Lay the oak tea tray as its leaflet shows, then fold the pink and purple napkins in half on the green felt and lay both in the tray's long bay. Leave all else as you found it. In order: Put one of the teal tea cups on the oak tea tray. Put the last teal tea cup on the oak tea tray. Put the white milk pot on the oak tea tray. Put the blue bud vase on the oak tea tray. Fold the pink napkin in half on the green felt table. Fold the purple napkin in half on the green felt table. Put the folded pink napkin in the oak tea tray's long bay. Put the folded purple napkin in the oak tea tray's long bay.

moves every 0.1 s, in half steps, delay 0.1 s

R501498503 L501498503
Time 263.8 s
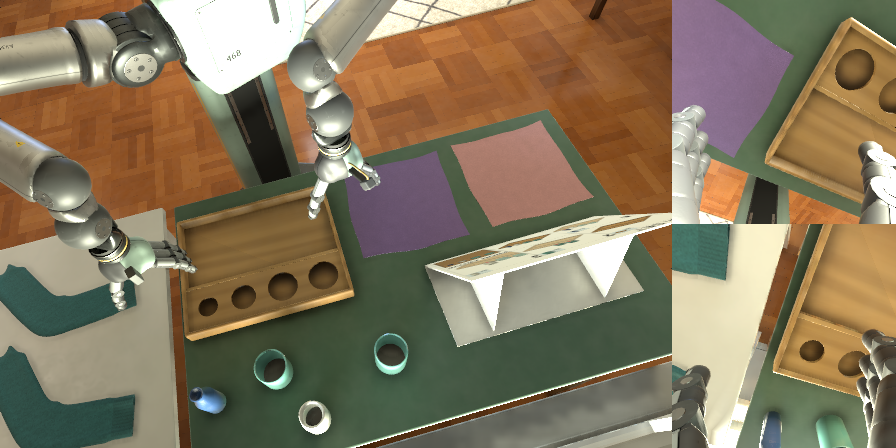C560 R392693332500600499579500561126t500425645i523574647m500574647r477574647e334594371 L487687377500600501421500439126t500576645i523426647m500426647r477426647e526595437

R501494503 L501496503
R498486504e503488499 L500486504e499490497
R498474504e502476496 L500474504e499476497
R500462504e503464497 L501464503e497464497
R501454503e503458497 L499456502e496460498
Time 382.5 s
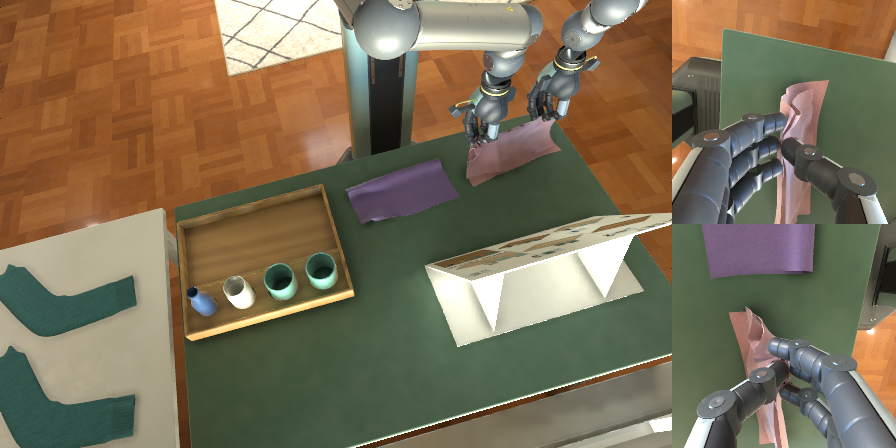C560 R570707428500600500465500594000t500496644i523496645m500513647r477501645e509605399 L610707442500600500535500406000t500506643i523493645m500489646r477493645e664597475

R434448467e443436467 L435448463
R420464459502502501500e429444467 L422464453
R415476455502504501500 L417476451502502501500
R415484455 L416484453
R417488455500502500500 L417488451500504500500e431480413
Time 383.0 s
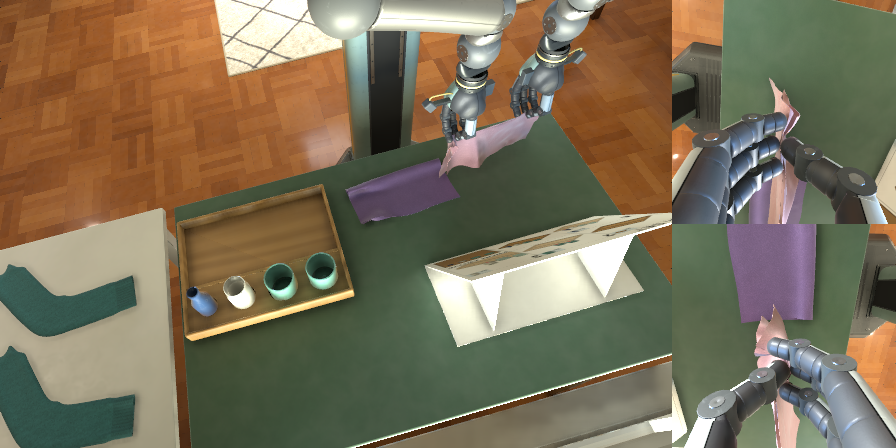C560 R552694418500600500466500594000t500496644i523496644m500513647r477501645e492589391 L593694432500600500534500406000t500506643i523493645m500489646r477493645e654592456

R414494456500504500500 L416492453e422476414
R412496456e409486489 L415494450498502499500e421488425
R412496456499504502500e406492496 L414498452500504500500
R418496454 L417496451
R416502457502502501500 L418500452500504500500
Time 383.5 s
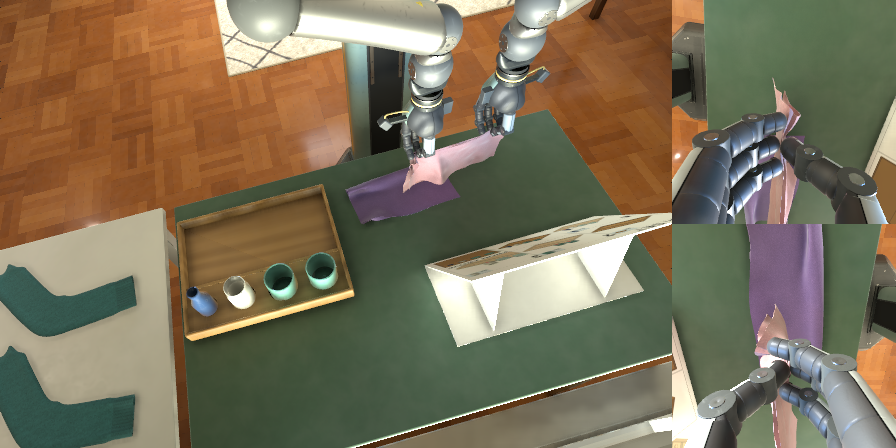C560 R529692405500600499469501595000t500496644i523496644m500513647r477501645e467585388 L570692417500600500531500405000t500506643i523493645m500489646r477493645e633589435

R417498455502502501500 L417498449
R415498455500504500500 L417498451497502501500
R417498455 L418498452497504501500
R419498456500504500500 L418498452
R419498456 L420498453500502500500
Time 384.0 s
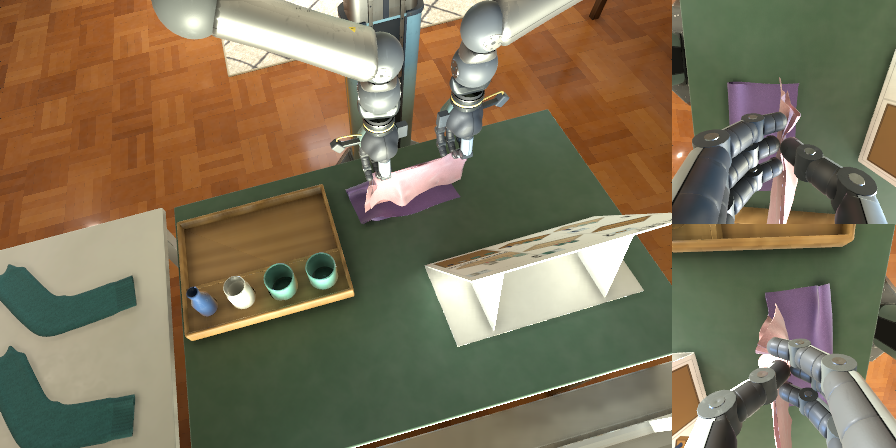C560 R506692392500600500471500596000t500496644i523496644m500513647r477501645e442584392 L547692403500600500528500404000t500506643i523493645m500489646r477493645e611592423

R419498456499504502500 L420498453500502500500e404494480
R424498459 L424498454499504502500r500501500e404478485
R436498466500502500500 L436498462e420480494
R450498474 L452498470497502501500
R475498487 L476496485
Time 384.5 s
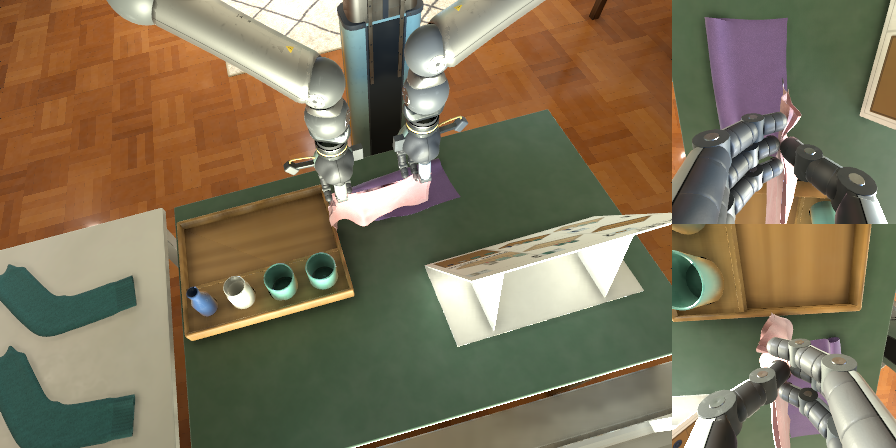C560 R484693380500600500474500597000t500496644i523496644m500513647r477501645e424583400 L525692390500600501526501403000t500506643i523493645m500489646r477494645e586589419

hold
hold
hold
hold
hold
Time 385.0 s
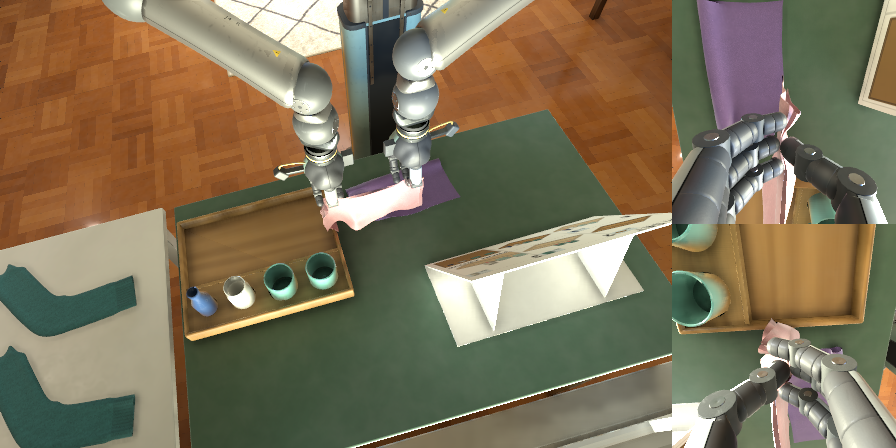C560 R481693378500600500474500597000t500496644i523496644m500513647r477501645e422583402 L522692388500600500526500403000t500506643i523493645m500489646r477494645e582589419

L500500504
R503498503
hold
hold
L503498503
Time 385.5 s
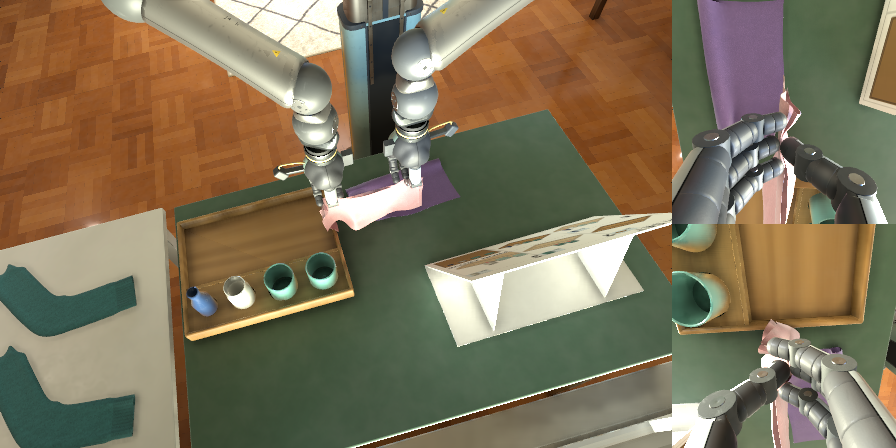C560 R481693378500600500474500597000t500496644i523496644m500513647r477501645e422583402 L522692388500600500526500403000t500506643i523493645m500489646r477494645e582589419

hold
hold
hold
hold
hold
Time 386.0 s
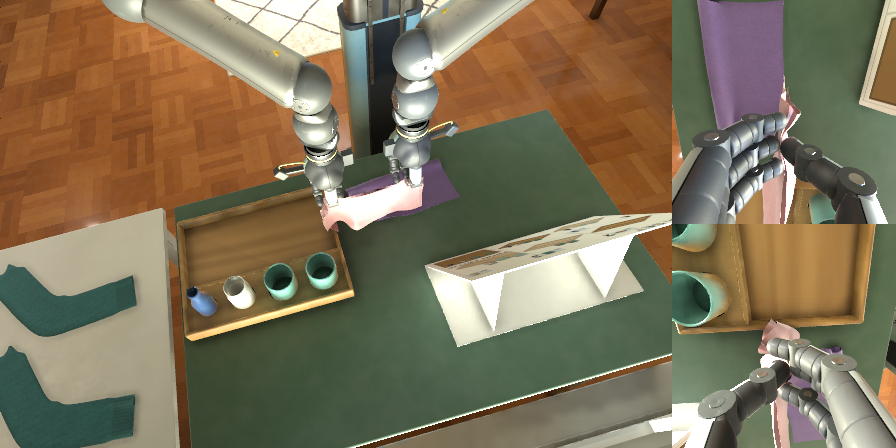C560 R481693378500600500474500597000t500496644i523496644m500513647r477501645e422583402 L522692388500600500526500403000t500506643i523493645m500489646r477494645e582589419

B500497500
B501490500
Lm500505499 B502480500
B503470500
B504461499
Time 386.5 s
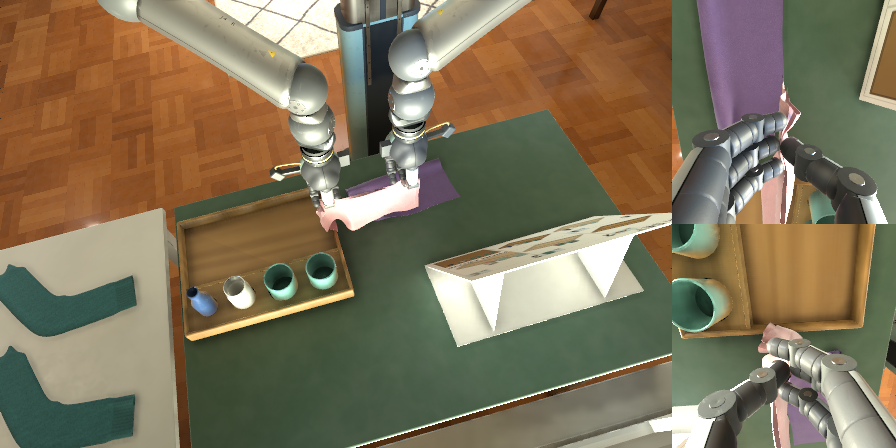C560 R478692377500600500474500597000t500496644i523496644m500513647r477501645e418583400 L519692387500600500526500403000t500506643i523493645m500489647r477494645e578589417

Li500501500 B504453499
B505448500
Lt500496499 B505444500
B505443499
B505442499
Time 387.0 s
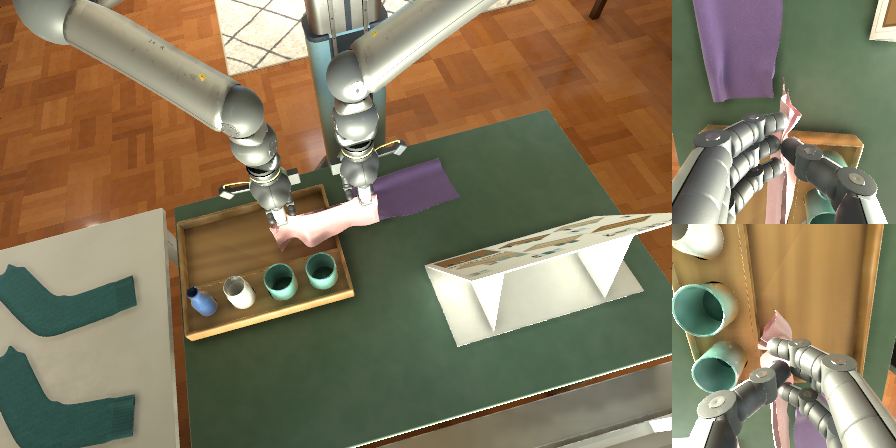C560 R452693367500600500474500597000t500496644i523496644m500513647r477501645e393583391 L494692378500600500525500403000t500506643i523494645m500489647r477494645e553589408

Lr500501500 B506442499
Li500501500m500506498 B506446500
B505452500
B504458499
B503466499
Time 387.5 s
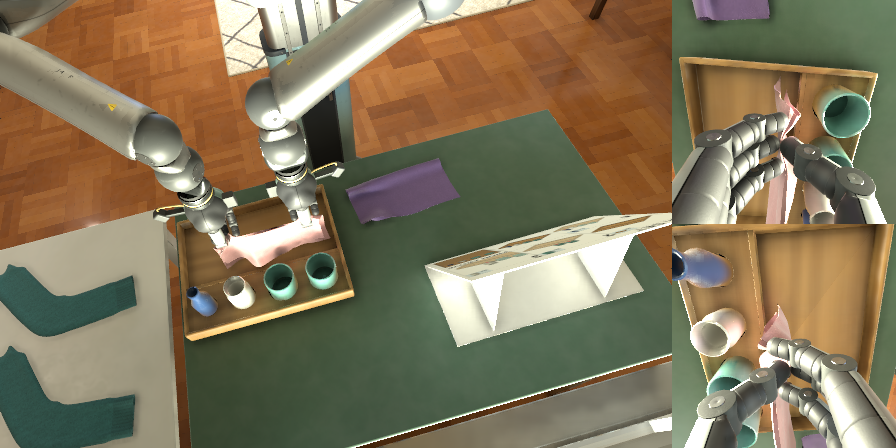C560 R423693356500600500474500597000t500496644i523496644m500513647r477501645e365583380 L465693367500600500525500403000t500506643i523494645m500489647r477494646e526589397

Lt500496498 B502475500
B501485500
R505496504
hold
hold
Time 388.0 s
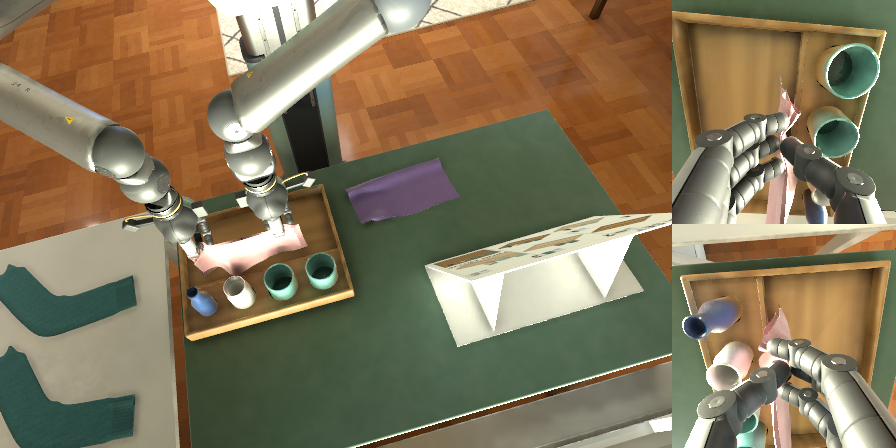C560 R412693353500600500475500597000t500496644i523496644m500513647r477501645e354583376 L454692363500600500525500403000t500506643i523495645m500489647r477494646e515589393

hold
hold
hold
hold
hold
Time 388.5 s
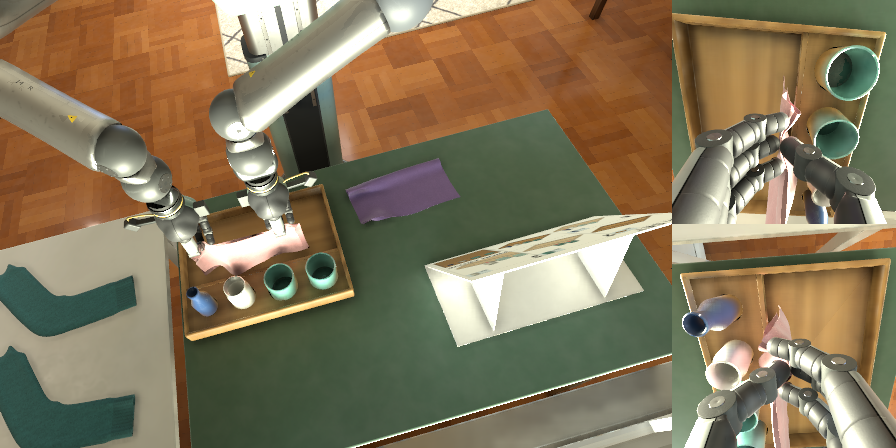C560 R413693353500600500475500597000t500496644i523496644m500513647r477501645e354583377 L454692363500600500525500403000t500506643i523495645m500489647r477494646e514589393

hold
hold
hold
hold
hold
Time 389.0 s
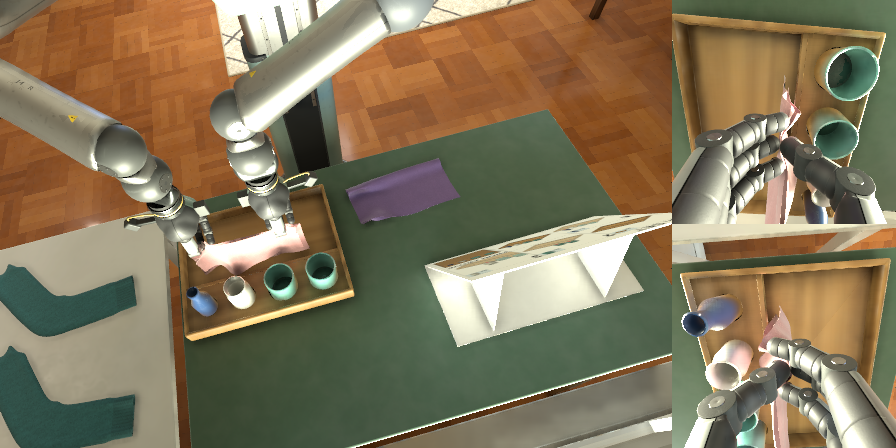C560 R413692353500600500475500597000t500496644i523496644m500513647r477501645e354583377 L454692363500600500525500403000t500506643i523495645m500489647r477494646e514589393

hold
hold
R501518503 L501518503
R500538504 L499540506
R494552519504500502500 L496554520504500502500
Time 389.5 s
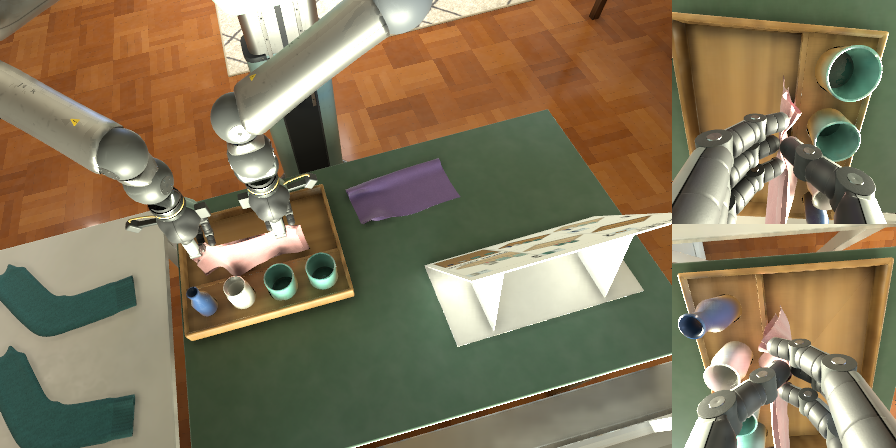C560 R413696353500600500475500597000t500496644i523496644m500513647r477501645e354584376 L454695363500600500525500403000t500506643i523495645m500489647r477494646e514590393

R490556533506500502500 L491558535507500503500
R488558547508500501500 L488558547508500501500
R488552554510500502500 L488554554510500502500
R487552555510500502500e500544504 L487552555509500504500
R490550554510500502500e499546506 L490552554509500504500
